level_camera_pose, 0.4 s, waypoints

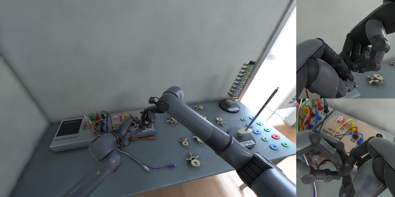R -13 486 406, -32 83 -46, -40 33 86, 0, tips 17 39 107, 24 50 108, 6 44 69, -13 41 61. L -35 498 409, 69 65 32, 6 39 -92, 0, tips 16 -38 123, 24 -48 122, 6 -62 125, -14 -43 56. Base. Camera 668, 0 61 80, 100 0 0
R497621351468583454460533586000t500500500i500500500m500500500r500500500 L491624352569565532506539408000t500500500i500500500m500500500r500500500 B500500500

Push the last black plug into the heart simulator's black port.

R496622351468582453460534585000t500502499i500499499r500499501 L492624352569565532506539408009t501505500i500490502m500495500r500500501
